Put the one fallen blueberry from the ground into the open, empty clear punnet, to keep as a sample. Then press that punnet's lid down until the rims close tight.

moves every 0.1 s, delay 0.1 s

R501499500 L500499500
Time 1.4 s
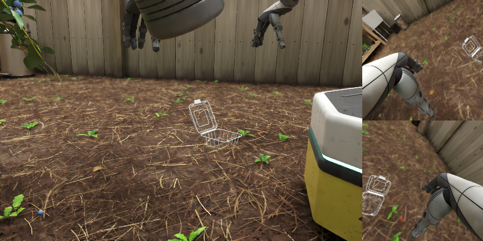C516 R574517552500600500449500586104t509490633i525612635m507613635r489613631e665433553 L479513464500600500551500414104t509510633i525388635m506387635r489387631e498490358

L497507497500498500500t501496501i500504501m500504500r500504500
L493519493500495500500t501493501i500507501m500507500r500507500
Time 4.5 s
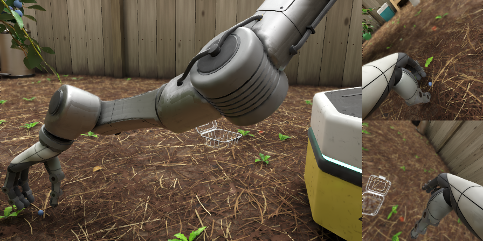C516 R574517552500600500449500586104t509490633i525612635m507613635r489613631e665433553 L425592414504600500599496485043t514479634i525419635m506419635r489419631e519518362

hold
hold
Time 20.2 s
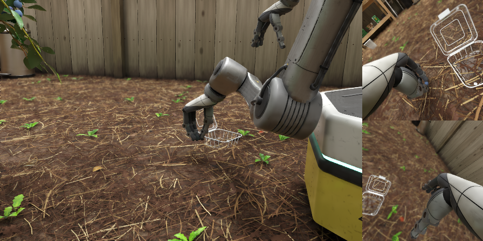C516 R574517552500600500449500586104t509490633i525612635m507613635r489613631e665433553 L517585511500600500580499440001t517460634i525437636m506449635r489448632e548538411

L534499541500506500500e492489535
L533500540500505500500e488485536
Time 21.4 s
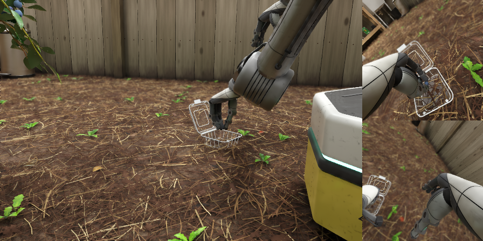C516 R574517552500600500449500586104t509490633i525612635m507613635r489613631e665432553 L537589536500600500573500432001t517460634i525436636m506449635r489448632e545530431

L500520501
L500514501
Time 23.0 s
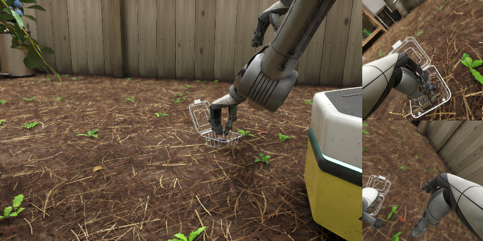C516 R574517552500600500449500586104t509490633i525612635m507613635r489613631e665432553 L536587537497600503572504431009t516464634i525432636m506444635r489444631e545531430

L483459514504500504500t499507500i500494500m500486500r500486500e486491509
L478461519504500504500t499503500i500498500m500489500e486488514
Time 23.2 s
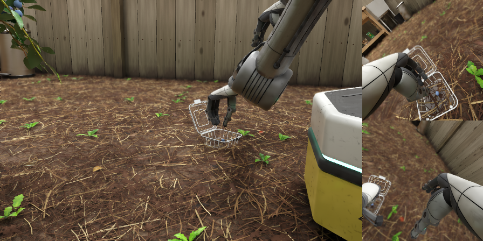C516 R574517552500600500449500586104t509490633i525612635m507613635r489613631e665433553 L533579540494600505572508431023t515470634i525427636m506435635r489436631e541529432

L475463521504500504500t500499500i500501500r500493500
L475464522503500503500i500503500
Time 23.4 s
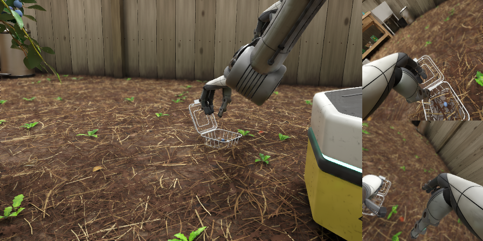C516 R574517552500600500449500586104t509490633i525612635m507613635r489613631e665432553 L527571544491599508572512432025t515470634i525427636m506430635r489430631e538526435

L476467520503500503500
L477471518503500504500
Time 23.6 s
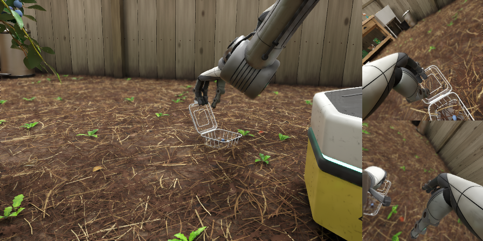C516 R574517552500600500449500586104t509490633i525612635m507613635r489613631e665432553 L522564549489599510572514432024t515469634i525429636m506429635r489429631e536523438

L479486518
L482501517
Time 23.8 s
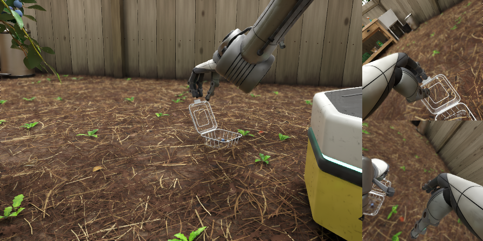C516 R574517552500600500449500586104t509490633i525612635m507613635r489613631e665432553 L518561552487599511571517432023t515469634i525430636m506429635r489429631e534520441

L488511511501500500500
L494513505
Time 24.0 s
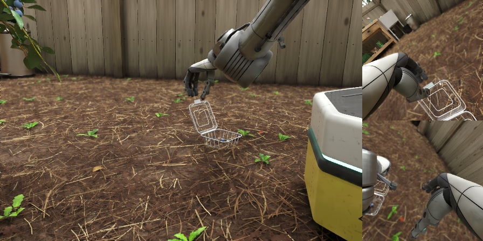C516 R574517552500600500449500586104t509490633i525612635m507613635r489613631e665432553 L515563555487599511571517432023t515469634i525430636m506429635r489429631e534519443

L499509501
hold
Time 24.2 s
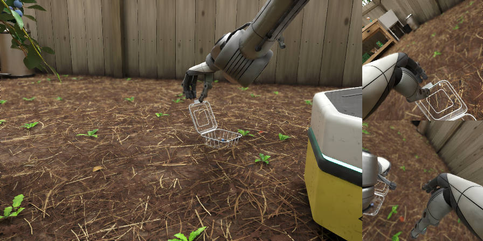C516 R574517552500600500449500586104t509490633i525612635m507613635r489613631e665432553 L514565555487598512571517432023t515469634i525430636m506429635r489429631e535519444

hold
hold
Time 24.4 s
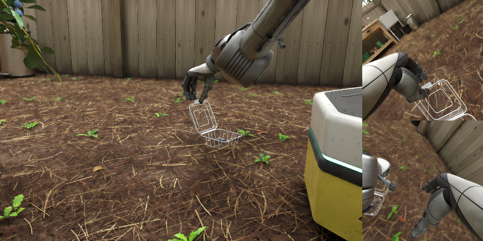C516 R574517552500600500449500586104t509490633i525612635m507613635r489613631e665432553 L514565555487598512571518432023t515469634i525430636m506429635r489429631e535519443

L501502499t500497500i500504500m500503500r500504500
L501505499t501496500i500506500m500505500r500505500
L502505498i500506500r500505500
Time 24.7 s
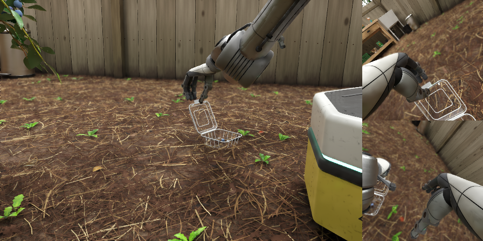C516 R574517552500600500449500586104t509490633i525612635m507613635r489613631e665432553 L515566555487598512571518432020t516468634i525432636m506430635r489430632e535520443

L502503498t501497500i500505499m500505500r500506500
L503500498501500501500t500497500m500505500e499501498
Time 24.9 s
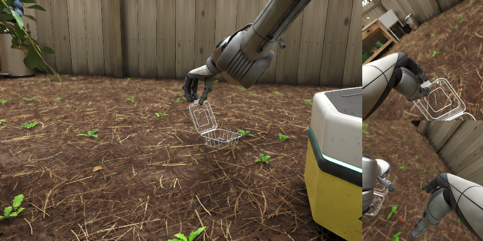C516 R574517552500600500449500586104t509490633i525612635m507613635r489613631e665432553 L515567555487598512571518432014t516465634i525436636m506434635r489434632e536520443

L504498496503500503500t500497500i500502500e499504494
L508495491508500508500t500499500i500499500m500499500e501510484
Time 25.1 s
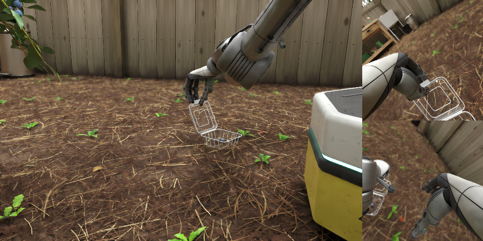C516 R574517552500600500449500586104t509490633i525612635m507613635r489613631e665432553 L515567555486598513571519432010t516464634i525438635m506437635r489437632e535521442

L513494486512500512500t500498500i499502500m500501500e504515477
L516494484514500514500t500500501i499500500e506517474
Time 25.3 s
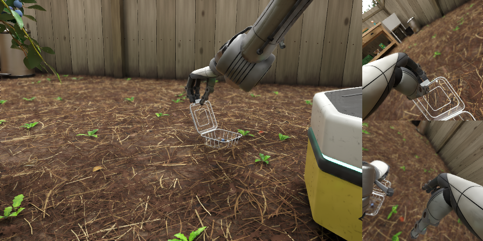C516 R574517552500600500449500586104t509490633i525612635m507613635r489613631e665432553 L517566553480596519570528434009t516463634i525437635m506437635r489438632e536524437

L516496485513500513500t500499500m500501500e506515477
L511498490509500509500t500497499i500502499m500501499
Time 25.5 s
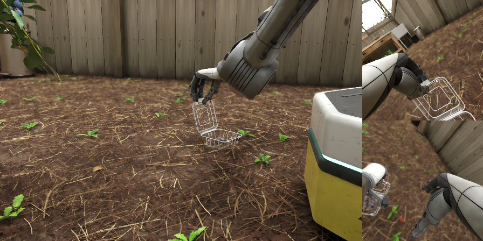C516 R574517552500600500449500586104t509490633i525612635m507613635r489613631e665432553 L520565550470591528566541437008t516462634i524438635m506438635r489438632e537527432

Lt500496499m500501500
Li500502500
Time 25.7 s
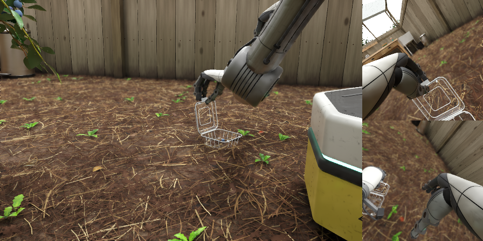C516 R574517552500600500449500586104t509490633i525612635m507613635r489613631e665432553 L522565548465588533564548440006t517461634i525439635m506438635r489438631e538528430

Lr500506500
Li500501500r500505500
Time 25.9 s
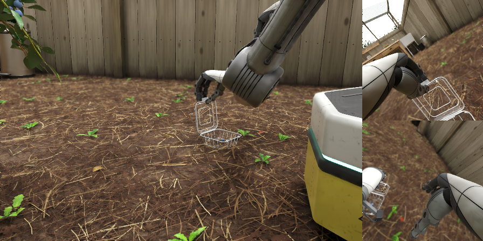C516 R574517552500600500449500586104t509490633i525612635m507613635r489613631e665432553 L522565549465588533564548440005t517460634i525439635m506438635r489438632e538528430

L501498500497500497500t500500499r500501500
L501497499494501494500t500501500i500500499m500499500r500496500
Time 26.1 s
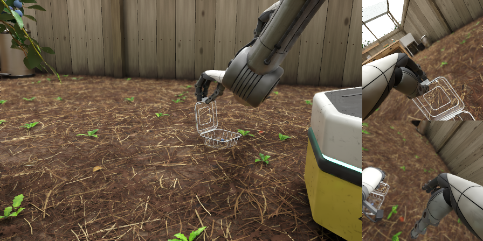C516 R574517552500600500449500586104t509490633i525612635m507613635r489613631e665432553 L522565548465588532564547439005t517460634i525439635m506438635r489442632e538528431

L499498501492501492500i500499500r500495500
L496501503492500492500t500502501i500498500m500498500r500496500
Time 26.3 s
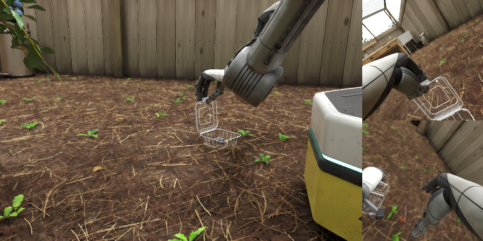C516 R574517552500600500449500586104t509490633i525612635m507613635r489613631e665432553 L522564548470591528566541437006t517461634i525439635m506438635r489439632e537527432

L496506505492500492500t500503500i500497500m500497500r500495500
L497512503493500493500t499506500i500493500m500493500r500493500
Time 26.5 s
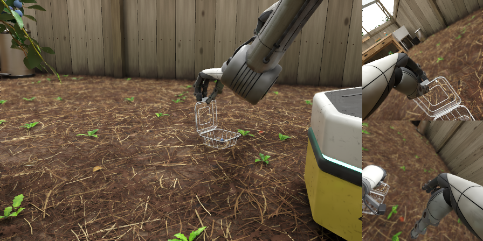C516 R574517552500600500449500586104t509490633i525612635m507613635r489613631e665432553 L521565549476594523568533435008t516462634i525438635m506437635r489437632e537526434

L500514500493500493500t499509500i500490501m500491500r500490500
L504513494493500493500t498511500i500488501m500489500r500489500
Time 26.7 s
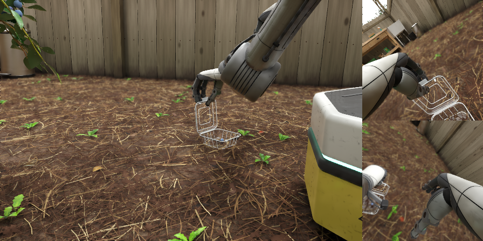C516 R574517552500600500449500586104t509490633i525612635m507613635r489613631e665432553 L521568549481596518570526433015t516465634i525434635m506433635r489432632e538525436

L514506486494500494500t498512500i500488500m500489500r500489500e501503495
L522501477496500496500t498512500i500488500m500489500r500489500e503508486
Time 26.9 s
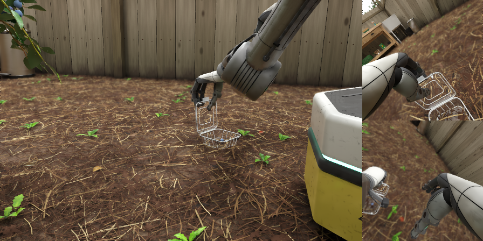C516 R574517552500600500449500586104t509490633i525612635m507613635r489613631e665432553 L523571548486598513571519432029t515472634i525426636m506426635r489425632e538526435

L526502473t498512500i500488500m500489500r500489500e507512481
L527506473498500498500t498510500i500490500m500489500r500490500e510513480
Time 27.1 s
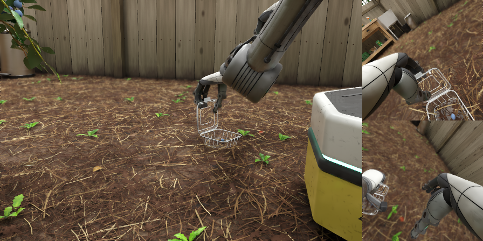C516 R574517552500600500449500586104t509490633i525612635m507613635r489613631e665432553 L528571543488599511571516432044t514479634i525419635m506419635r489418632e539528431

L526511474497500498500m500493500e511512482
L524514476497500498500e511511483
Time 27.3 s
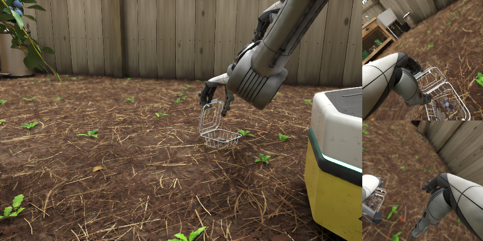C516 R574517552500600500449500586104t509490633i525612635m507613635r489613631e665432553 L534573537490599510571514431057t513486634i525412635m506412635r489412632e541531427

L522518478498500498500e511510484
L521521480498500497500t500501500e511509485
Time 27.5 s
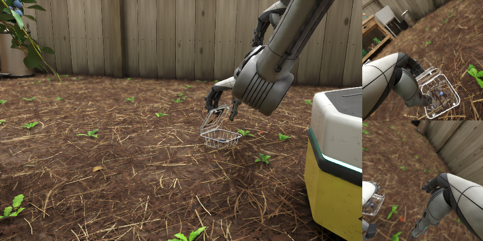C516 R574517552500600500449500586104t509490633i525612635m507613635r489613631e665433553 L539576532491599508571512431060t512487634i525411635m506411635r489410632e544533423

L517521483498500497500e510507488
L513520487498500498500e509505492
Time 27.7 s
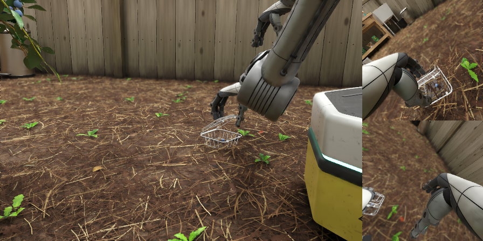C516 R574517552500600500449500586104t509490633i525612635m507613635r489613631e665432553 L543581528493600507572510431061t512488634i525411635m506411635r489410632e546535420

L509517491497500498500e506503496
L505512495498500498500
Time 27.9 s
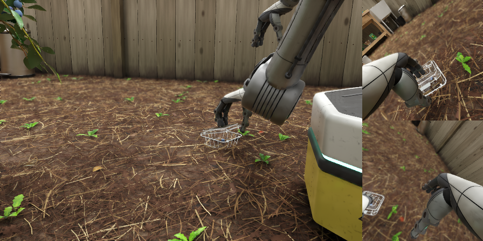C516 R574517552500600500449500586104t509490633i525612635m507613635r489613631e665432553 L546585526494600505572508431061t512488634i525411635m506411635r489410632e547535419

L503508497
L502506498
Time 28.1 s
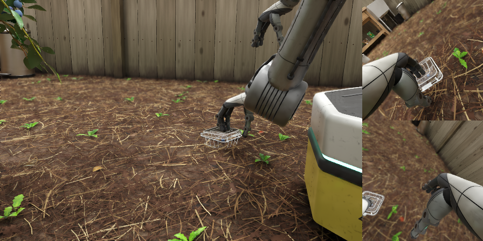C516 R574517552500600500449500586104t509490633i525612635m507613635r489613631e665432553 L546587525496600504572506431061t512488634i525411635m506410635r489410632e548536419

hold
L500502499499500499500
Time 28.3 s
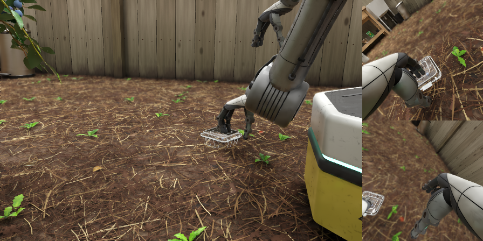C516 R574517552500600500449500586104t509490633i525612635m507613635r489613631e665432553 L547588525495600504572506431061t512488634i525411635m506410635r489410632e548536418

hold
hold
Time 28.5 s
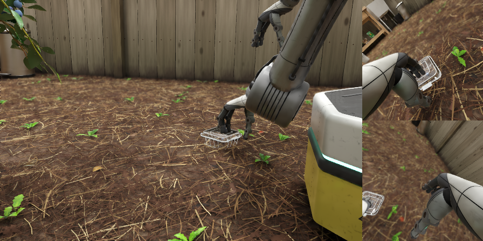C516 R574517552500600500449500586104t509490633i525612635m507613635r489613631e665432553 L547588525496600504572506431061t512488634i525411635m506410635r489410632e548536419

L500491499
L500480499
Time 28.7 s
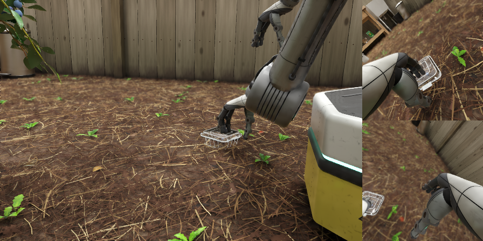C516 R574517552500600500449500586104t509490633i525612635m507613635r489613631e665433553 L547588525496600504572506431061t512488634i525411635m506410635r489410632e548536419

L502468498500500500500
L506463494e496499500
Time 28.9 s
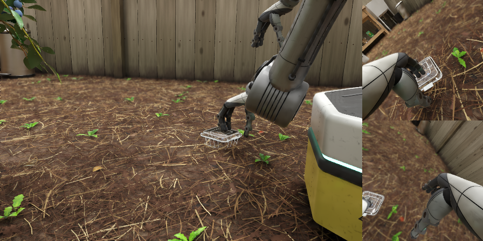C516 R574517552500600500449500586104t509490633i525612635m507613635r489613631e665433553 L547583524496600504572505431061t512488634i525411635m506410635r489410632e548536418

L510463491
L511466489
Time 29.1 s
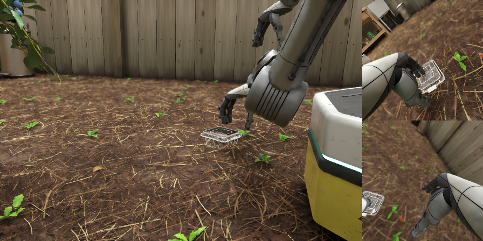C516 R574517552500600500449500586104t509490633i525612635m507613635r489613631e665433553 L548575523496600504572506431061t512488634i525411635m506410635r489410632e547536418

L510474490
L507482493
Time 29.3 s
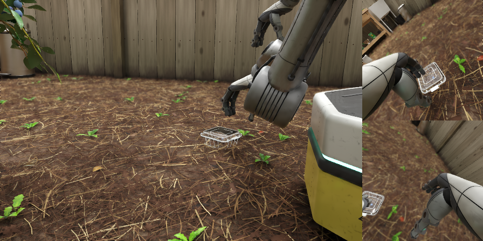C516 R574517552500600500449500586104t509490633i525612635m507613635r489613631e665433553 L551569521496600504572506431061t512488634i525411635m506410635r489410632e548536417

L504490496
hold
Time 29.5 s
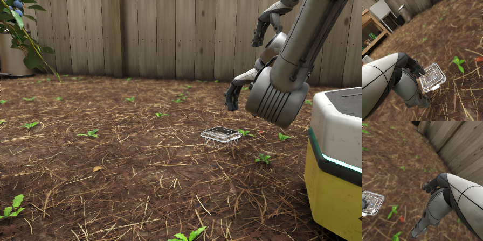C516 R574517552500600500449500586104t509490633i525612635m507613635r489613631e665433553 L552566519496600504572505431061t512488634i525411635m506410635r489410632e548536417

hold
hold
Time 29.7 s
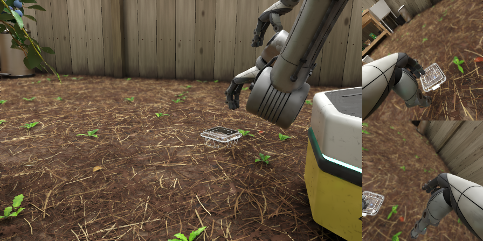C516 R574517552500600500449500586104t509490633i525612635m507613635r489613631e665433553 L552565519496600504572505431061t512488634i525411635m506410635r489410632e548536417

hold
hold
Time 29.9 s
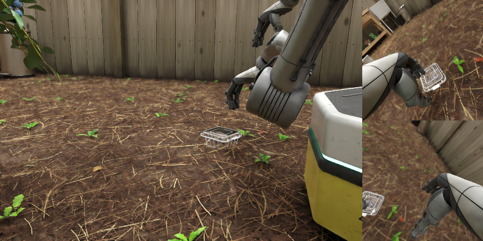C516 R574517552500600500449500586104t509490633i525612635m507613635r489613631e665433553 L552566519496600504572505431061t512488634i525411635m506410635r489410632e548536417

hold
hold
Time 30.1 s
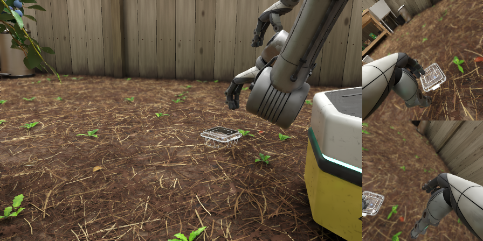C516 R574517552500600500449500586104t509490633i525612635m507613635r489613631e665433553 L552566519496600504572505431061t512488634i525411635m506410635r489410632e548536417

hold
hold
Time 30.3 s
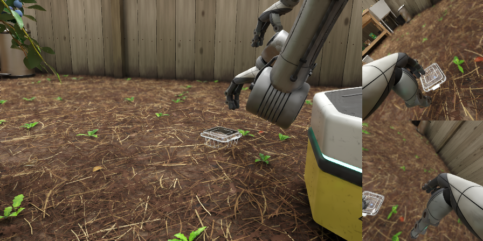C516 R574517552500600500449500586104t509490633i525612635m507613635r489613631e665433553 L552566519496600504572505431061t512488634i525411635m506410635r489410632e548536417

hold
hold
hold
hold
L500499500
done
